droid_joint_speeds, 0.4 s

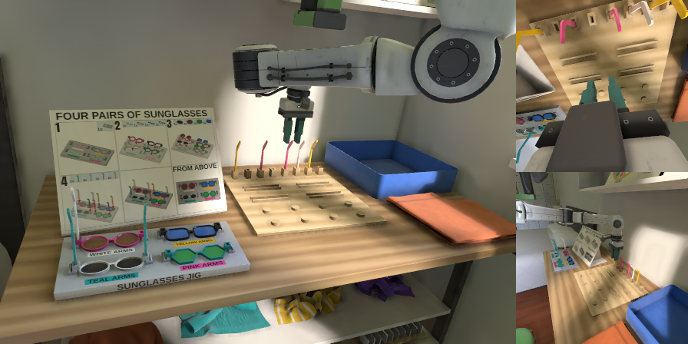R joints -47 80 89 78 -80 -89 -37, 879 50 183, 2 0 -100, 12 -99 0, 25. Torso joints 460. Base. Camera -172 419 508, 90 -23 -37, -21 -97 9

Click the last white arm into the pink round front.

[0.65, 0.01, -0.12, -0.87, 0.03, 0.07, 0.22, 0.73, 0.000, 0.000, 0.000, 0.000]
